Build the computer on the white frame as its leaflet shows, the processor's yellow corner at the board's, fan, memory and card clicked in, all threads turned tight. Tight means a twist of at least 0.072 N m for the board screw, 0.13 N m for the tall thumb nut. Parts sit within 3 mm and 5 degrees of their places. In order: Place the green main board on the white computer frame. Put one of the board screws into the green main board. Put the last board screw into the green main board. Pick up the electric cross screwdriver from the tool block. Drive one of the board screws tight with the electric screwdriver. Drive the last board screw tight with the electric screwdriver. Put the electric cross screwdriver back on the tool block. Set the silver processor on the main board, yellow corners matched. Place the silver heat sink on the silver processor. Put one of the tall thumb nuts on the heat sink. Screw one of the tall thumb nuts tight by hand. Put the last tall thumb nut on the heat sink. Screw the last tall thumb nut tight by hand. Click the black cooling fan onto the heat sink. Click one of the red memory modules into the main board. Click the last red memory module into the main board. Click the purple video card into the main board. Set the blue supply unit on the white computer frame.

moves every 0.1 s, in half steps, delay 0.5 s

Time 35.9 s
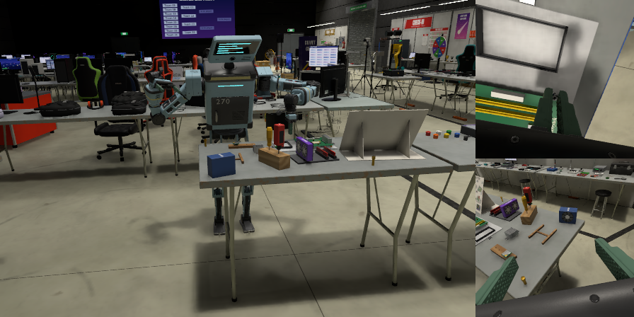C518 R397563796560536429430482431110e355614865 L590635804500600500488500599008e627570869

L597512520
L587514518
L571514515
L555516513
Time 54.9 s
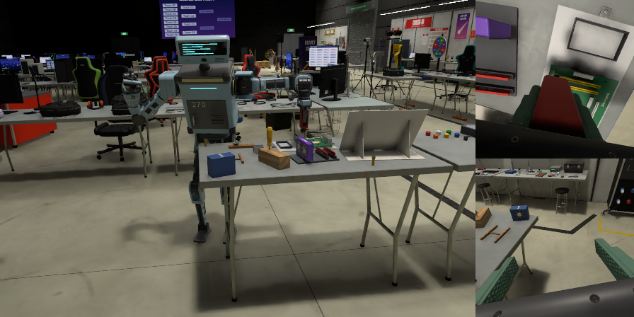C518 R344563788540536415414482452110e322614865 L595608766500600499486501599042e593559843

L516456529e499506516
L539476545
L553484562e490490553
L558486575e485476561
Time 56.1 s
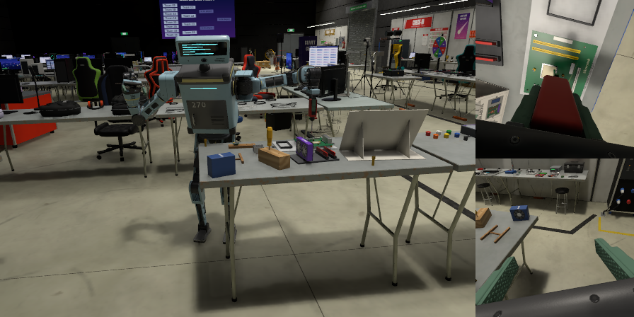C518 R344563788540536415414482452110e322614865 L617595792499600499488501599042e587553863

L529522534
L518520523
L509512513
hold
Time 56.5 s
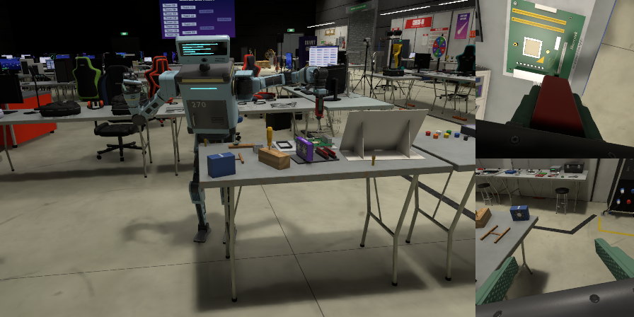C518 R344563788540536415414482452110e322614865 L628598807499600499488500599042e584554870

hold
hold
L498500502
L498504504
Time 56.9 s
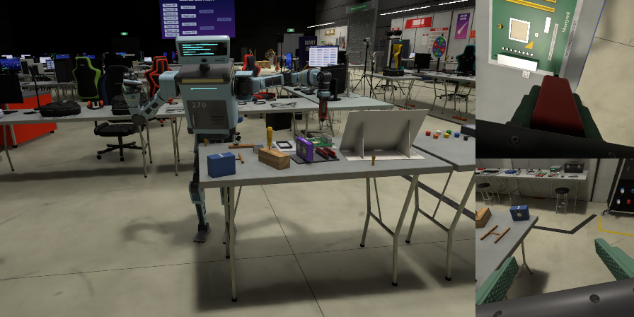C518 R344563788540536415414482452110e322614865 L634603814499600500488500599042e583554872

L500506502
L500508500
L498508500
L498508500
L500506500
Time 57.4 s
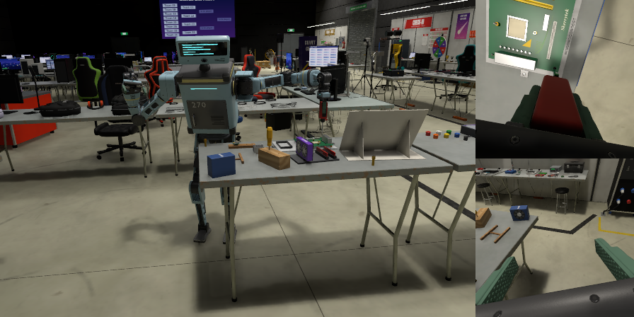C518 R344563788540536415414482452110e322614865 L634605814499600500488500599042e583555873

L500506500
L500508500
L500512500
L500518500
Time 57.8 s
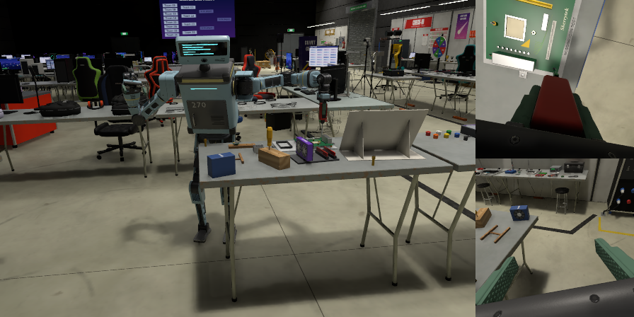C518 R344563788540536415414482452110e322614865 L634607814500600500488500599042e583555873

L500520500500500502500
L502522500
hold
hold
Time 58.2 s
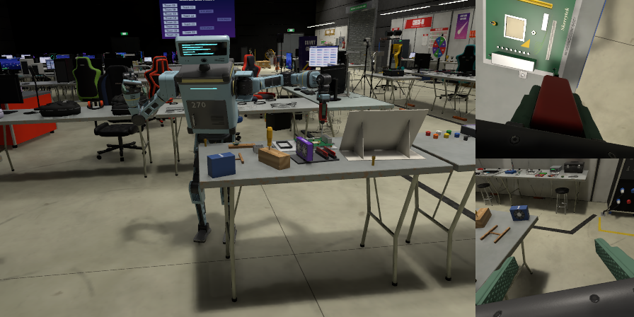C518 R344563788540536415414482452110e322614865 L633607814500600500488500599042e583555873

hold
hold
hold
L500522500
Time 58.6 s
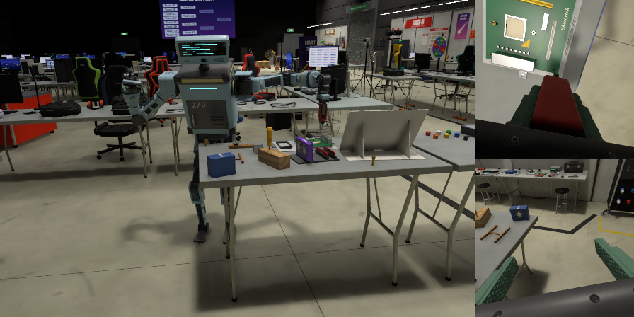C518 R344563788540536415414482452110e322614865 L633607814500600499487501599042e583555873

hold
hold
L502522498
hold
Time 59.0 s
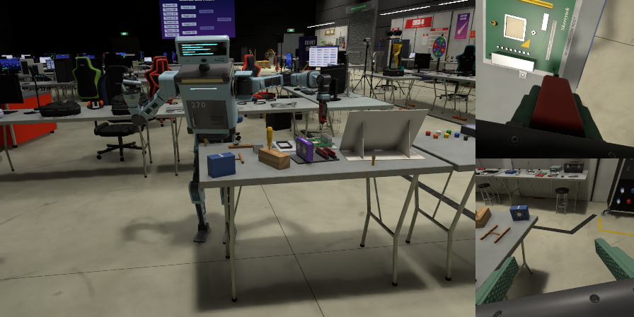C518 R344563788540536415414482452110e322614865 L633607814500600499487501599042e583555873

hold
L500522500
hold
hold
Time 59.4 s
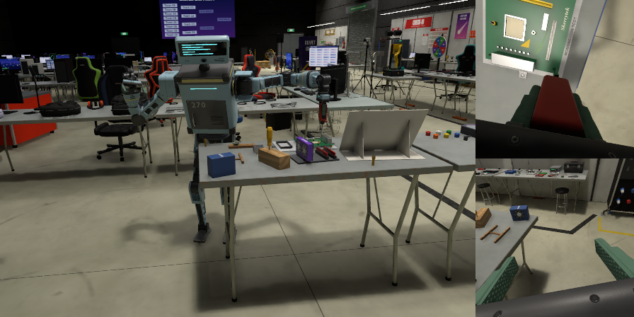C518 R344563788540536415414482452110e322614865 L633607814500600499487501599042e583555873

L502522498
hold
hold
hold
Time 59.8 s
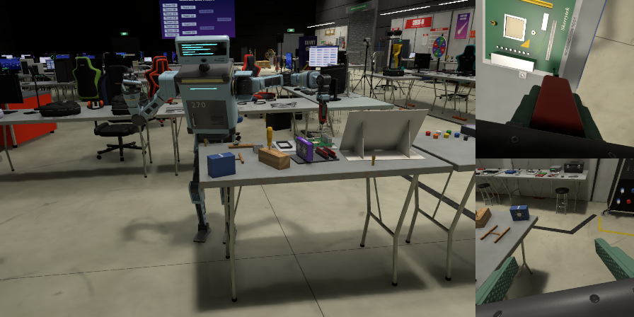C518 R344563788540536415414482452110e322614865 L633607814500600499487501599042e583555873

hold
hold
hold
hold
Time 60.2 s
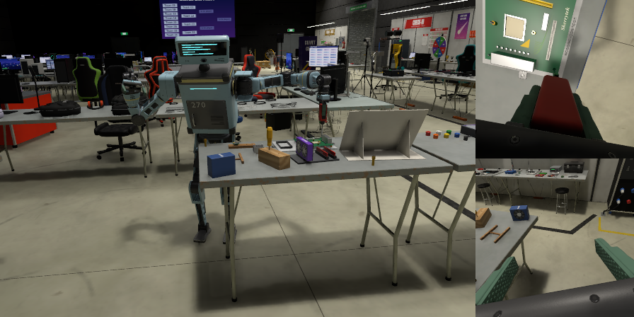C518 R344563788540536415414482452110e322614865 L633608814500600499487500599042e583555873

hold
hold
hold
hold
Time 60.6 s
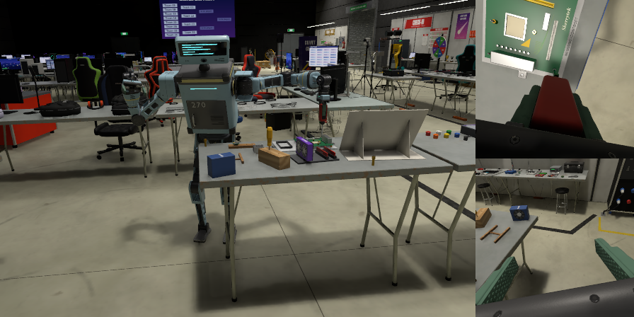C518 R344563788540536415414482452110e322614865 L633608814500600499485500599042e583555873

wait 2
L500510500
L500498500e500506502
L500486500
L500470500
L498452500
L494432498
L477424488500500498500
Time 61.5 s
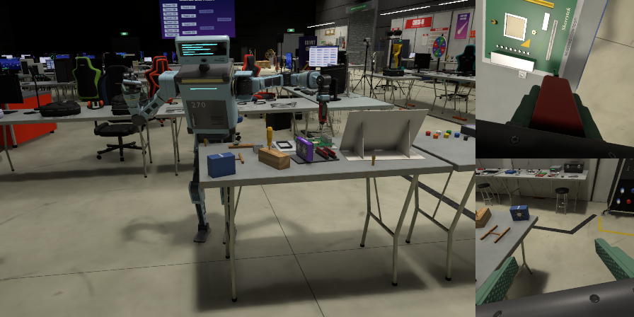C518 R344563788540536415414482452110e322614865 L633608814499600499486501599042e583556873

L464446471502494500500e503486490
L452462450502492500500e505488484
L439470433500492500500e506470478
L430476424500492500500e508468471
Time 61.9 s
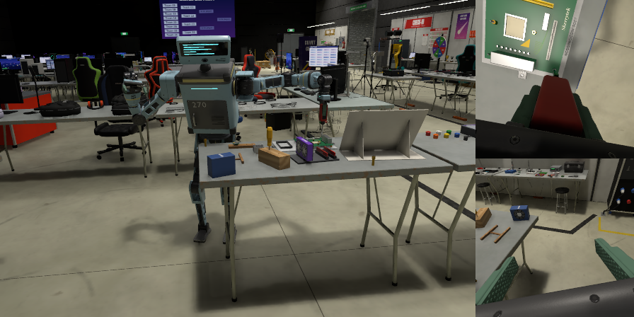C518 R345562788539536415414482452110e322614865 L634603814499600499487501599042e583553872

L430482422500492500500e515484461
L434486421500492500500
L438488419498492502500
L438490417498492502500
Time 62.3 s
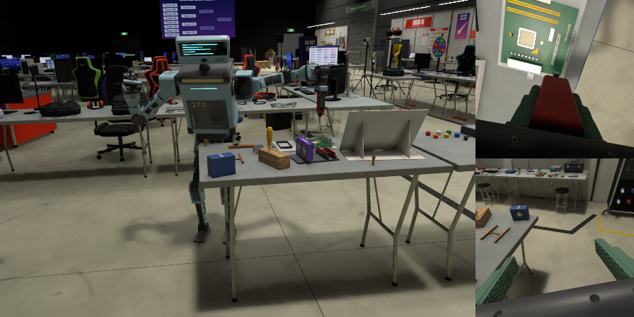C518 R345563788539536415414482452110e322614865 L625592806499600500483500599042e584549869

L436490417500492500500e519510431
L438492417500492500500e520518423
L438492415500492500500
L440492415500492500500
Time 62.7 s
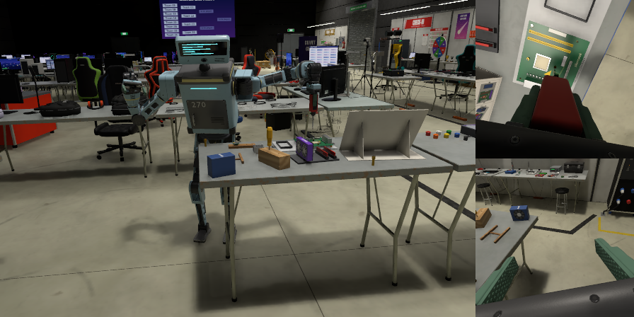C518 R344563788539536415414482452110e322614865 L610588788500600500477500597042e588546859

L440494415500494500500
L443494413498494500500
L443494413498492500500
L442494413498492500500
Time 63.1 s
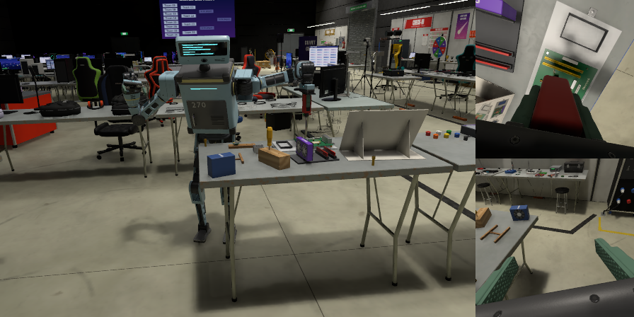C518 R344562788539536415414482452110e322614865 L595586767499600500470500596042e592549843

L445496411500494500500
L445498411500494500500e466530393
L445496411498492498500e461506405
L447494412498492498500e457496412
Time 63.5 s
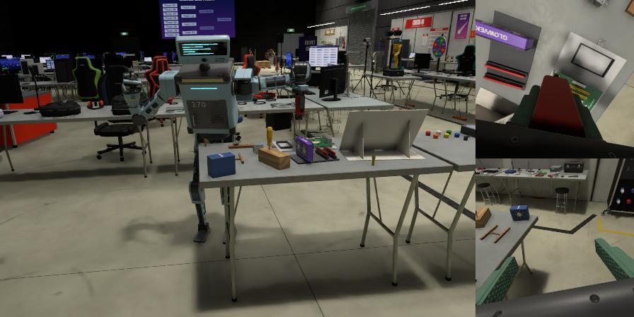C518 R344563788539536415414482452110e322614865 L582585748499600499465500594042e592556821

L447496410498492500500e452488418
L447502408500492500500e446478420
L451502408500492500500e443468429
L455504410498492500500e437470429
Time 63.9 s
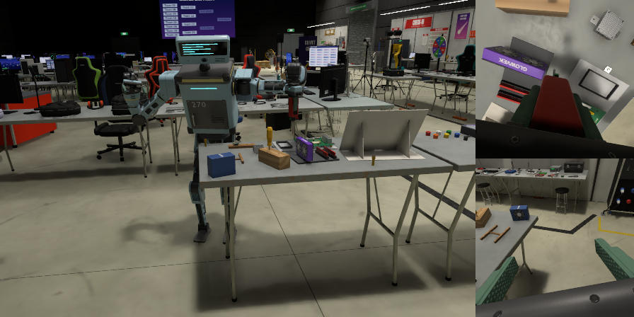C518 R344563788539536415414482452110e322614865 L572585731499600500461500592042e585563797

L459504413498492500500e429480432
L468514423498492500500e434490445
L477522438498494500500e443496456
L487528461498496500500e464502471
